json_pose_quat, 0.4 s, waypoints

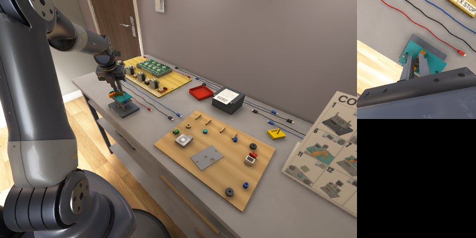R 479 338 109, 19 17 -97, 63 -77 -1, 14. Base. Camera 99 -297 522, 60 44 -67, 59 -81 0
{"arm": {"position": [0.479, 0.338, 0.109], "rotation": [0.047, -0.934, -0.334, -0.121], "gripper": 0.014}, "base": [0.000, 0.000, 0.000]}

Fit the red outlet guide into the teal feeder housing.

{"arm": {"position": [0.479, 0.338, 0.115], "gripper": 0.029}}
